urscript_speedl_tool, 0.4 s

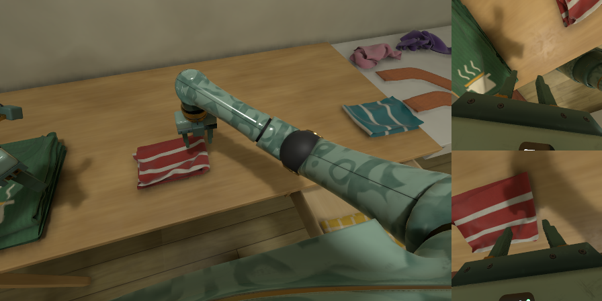R -87 509 378, -4 100 -2, 97 4 25, 62. L -433 402 189, -1 100 0, 86 0 -50, 39. Base. Head -15 56. Camera 1394, 0 83 56, 100 0 0

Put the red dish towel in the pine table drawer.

speedl(in_tool([0.003, -0.010, 0.003, 0.01, 0.01, 0.00]), a=5) # right
rq_move(112) # right
speedl(in_tool([0.000, 0.000, 0.000, 0.00, 0.00, 0.00]), a=5) # left
rq_move(164) # left
set_base([0.000, 0.000, 0.000])
set_head([0.00, 0.00])
